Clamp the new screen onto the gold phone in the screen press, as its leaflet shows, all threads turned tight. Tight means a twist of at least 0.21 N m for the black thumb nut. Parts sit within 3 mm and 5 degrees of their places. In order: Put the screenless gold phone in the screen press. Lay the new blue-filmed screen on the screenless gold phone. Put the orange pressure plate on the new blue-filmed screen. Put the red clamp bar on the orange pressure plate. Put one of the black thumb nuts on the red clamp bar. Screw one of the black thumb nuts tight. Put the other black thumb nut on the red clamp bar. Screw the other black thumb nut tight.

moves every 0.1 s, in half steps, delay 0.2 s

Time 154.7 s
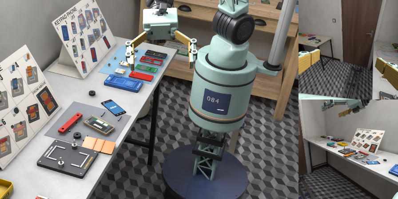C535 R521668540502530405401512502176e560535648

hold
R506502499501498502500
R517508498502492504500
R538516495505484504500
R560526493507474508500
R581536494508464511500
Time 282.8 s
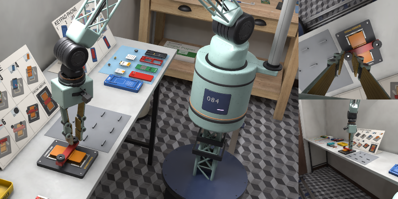C535 R448749548500600500415500448027e512581600

R501502502500576500500
R501502502500578500500
R501502502500578500500
R501502502500578500500
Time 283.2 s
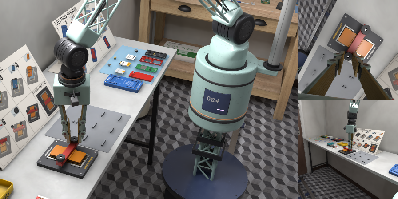C535 R448749548500600500400500505027e512581600

R501502502499576498510
R501502502499550498500
R501500502500518500500
R500500500500502500500
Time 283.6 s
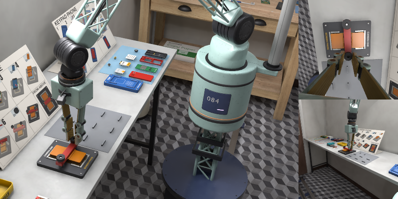C535 R448749548500600500419500558030e512581601

R500500500500498500500
R500500500500472500500
R500498500500440500500
R500500500500422500500
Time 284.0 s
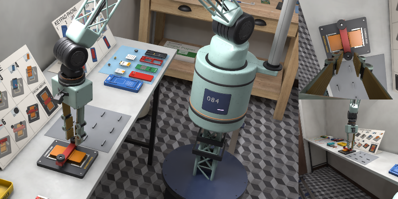C535 R448749548500600500419500559037e512581601

R500502500500420500500
R500500500500420500500
R500500500500420500500
R500500500500422500500
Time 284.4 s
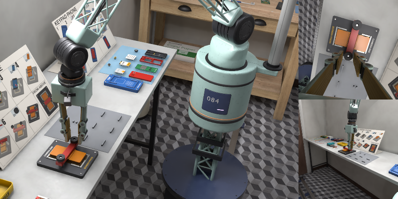C535 R448749548500600500400500505037e512581600

R500500500500422500500
R500500500500420500500
R500500500500420500500
R500500500500422500500
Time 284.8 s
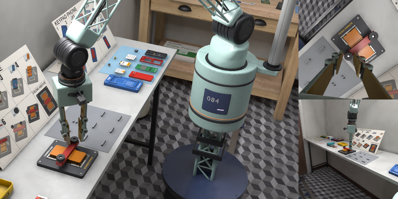C535 R448749548500600500416500446037e512581600

R500500500500422500500
R500500500500420500500
R500500500500420500500
R500500500500422500500
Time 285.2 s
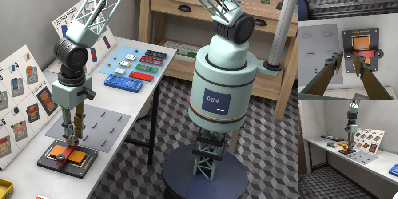C535 R448749548500600500463500407037e512581600

R500500500500422500500
R500500500500420500500
R500500500500420500500
R500500500500422500500
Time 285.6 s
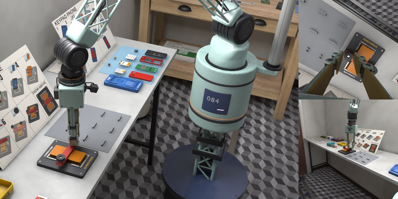C535 R448749548500600500523500403037e512581600

R500500500500422500500
R500500500500420500500
R499500498500420500500
R500500500500422500500
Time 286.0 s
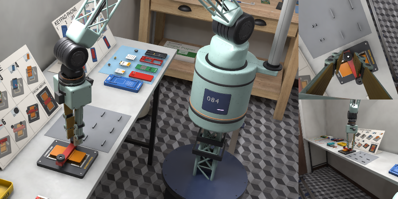C535 R448749548500600500575500434037e512581601

R500500500500422500500
R500500500500420500500
R500500500500420500500
R500500500500422500500
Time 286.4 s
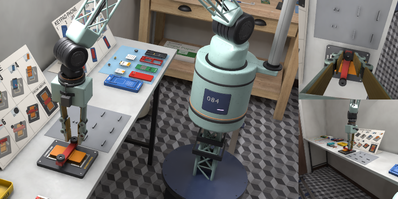C535 R448749548500600500599500489037e512581600

R500500500500422500500
R500500500500422500500
R500500500500422500500
R500500500500420500500
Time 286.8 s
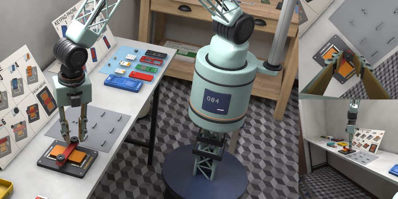C535 R448749548500600500587500549037e512581600

R500500500500442500500
R500500500500476500500
hold
R500500500500500500485
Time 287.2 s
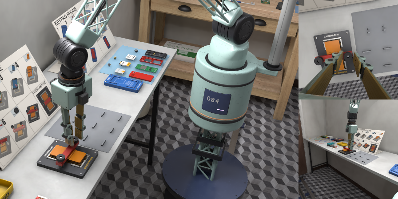C535 R448749548500600500554500584037e512581600

hold
hold
hold
hold
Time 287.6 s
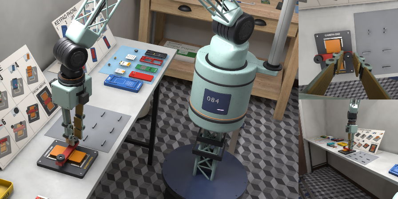C535 R448749548500600500553500585027e512581600

R501500502500502500493
hold
R500500500500500500500
hold
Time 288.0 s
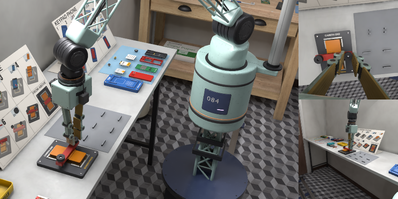C535 R448749548500600500554500584027e512581600

hold
R501500502500520500500
R501500502500552500500
R501500502500574500500
R500500500500580500500
R500500500500578500500
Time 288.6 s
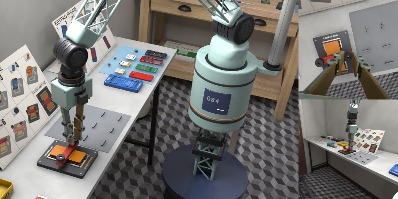C535 R448749548500600500574500567027e512581600

R500500500500578500500
R501500502500578500500
R501500502500576500500
R500500500500578500500
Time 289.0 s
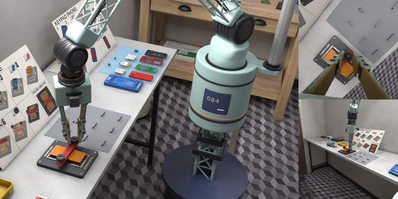C535 R448749548500600500599500512027e512581600

R500500500500578500500
R500500500500578500500
R500500500500576500500
R500500500500578500500
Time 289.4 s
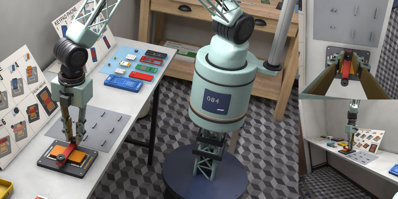C535 R448749548500600500589500454027e512581600

R500500500500578500500
R500500500500578500500
R500500500500576500500
R500500500500578500500
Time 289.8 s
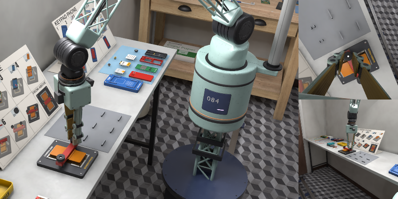C535 R448749548500600500547500412027e512581600

R500500500500578500500
R500500500500576500500
R500500500500576500500
R500500500500578500500
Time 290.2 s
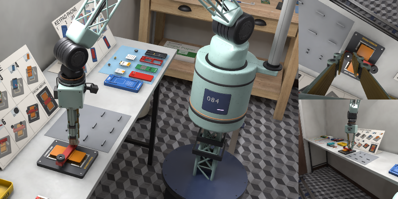C535 R448749548500600500489500401027e512581600

R501500502500578500500
R501500502500578500500
R500500500500578500500
R500500500500578500500
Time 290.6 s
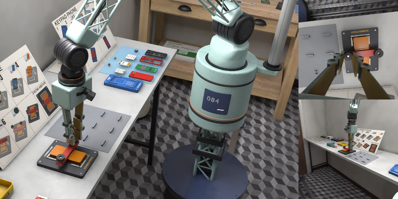C535 R448749548500600500435500424027e512581600

R500500500500578500500
R501500502500578500500
R501500502500570500500
R501500502500560500500
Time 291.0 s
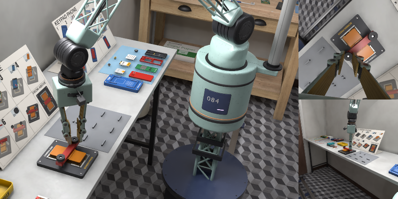C535 R448749548500600500403500475027e512581600

R501500502500556500500
R501500502500556500500
R501500502500556500500
R500500500500556500500
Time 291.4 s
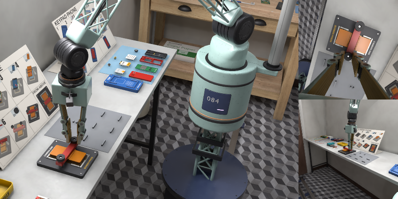C535 R448749548500600500402500521027e512581600

R500500500500542500500
R500500500500520500490
R500500500500506500490
R500500500500504500490
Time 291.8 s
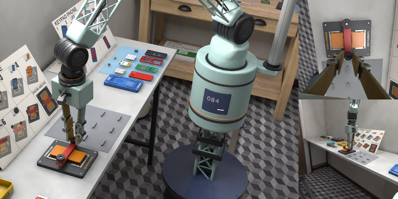C535 R448749548500600500414500551029e512581600

hold
hold
hold
hold
R499500498500502500514
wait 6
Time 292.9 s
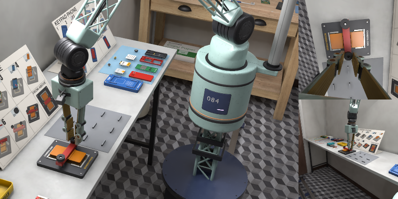C535 R448749548500600500415500552028e512581600

hold
R501498502
R501486502
R500470500
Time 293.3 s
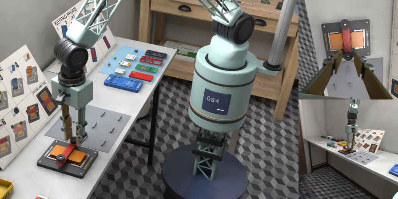C535 R448749548500600500415500553043e512581600

R504448503
R509430509
R521418518
R536420528501500497540
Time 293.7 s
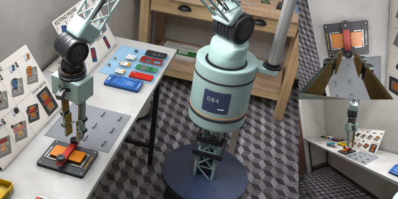C535 R448741548499600500415500553043e517574604

R550430537501500497540
R556440545502500499540
R552454542502500499535
R541466533
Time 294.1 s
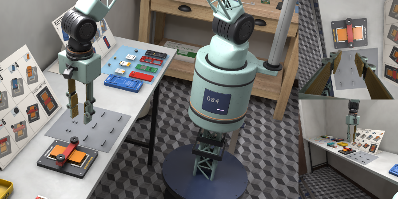C535 R457724555499600499415500553063e528561614

R525480521
R516488512
R507496505
hold
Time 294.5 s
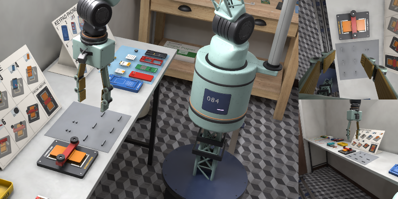C535 R465717562499600499415499553090e535555619

hold
hold
hold
hold
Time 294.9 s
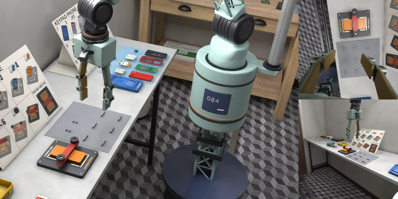C535 R465717562500600500415500553090e534555619

hold
hold
hold
hold
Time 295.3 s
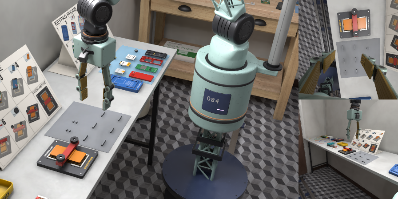C535 R465717562500600500415500553090e534555619

hold
hold
hold
hold
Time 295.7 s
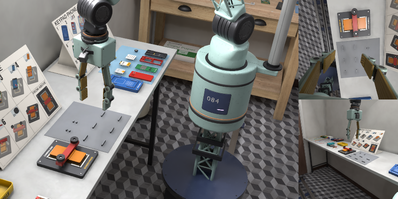C535 R465717562500600500415500553090e534555619

done
